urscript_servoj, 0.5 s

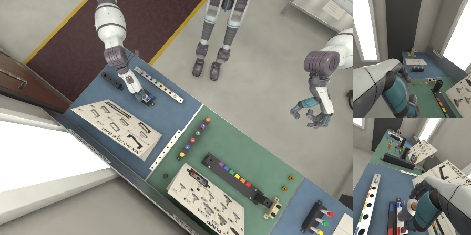R joints 67 67 -58 97 85 -51 -15, 705 -386 978, 0 2 -100, 79 61 1, 59, tips 21 18 153, 34 98 155, 9 98 155. L joints 84 70 -62 119 37 -86 128, 733 405 1214, 60 -22 -77, -35 -94 0, 25, tips 24 -27 133, 25 -89 136, 9 -55 93. Torso joints 531. Base. Camera 990 -75 2014, -18 -6 -98, -25 97 -1
servoj([1.1620, 1.1665, -1.0078, 1.6888, 1.4883, -0.8962, -0.2596]) # right
rq_move(128) # right
set_thumb([0.021, 0.018, 0.153]) # right
set_index([0.034, 0.098, 0.155]) # right
set_middle([0.009, 0.098, 0.155]) # right
servoj([1.4699, 1.2131, -1.0807, 2.0803, 0.6480, -1.5069, 2.2284]) # left
rq_move(202) # left
set_thumb([0.024, -0.027, 0.133]) # left
set_index([0.025, -0.089, 0.136]) # left
set_middle([0.009, -0.055, 0.093]) # left
set_torso([0.531])
set_base([0.000, 0.000, 0.0000])

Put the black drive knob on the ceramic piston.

servoj([1.2414, 1.1862, -0.9691, 1.7250, 1.5190, -1.0048, -0.2236]) # right
rq_move(130) # right
set_middle([0.009, 0.097, 0.155]) # right
servoj([1.4688, 1.2129, -1.0813, 2.0796, 0.6479, -1.5064, 2.2285]) # left
rq_move(203) # left
set_thumb([0.024, -0.026, 0.133]) # left
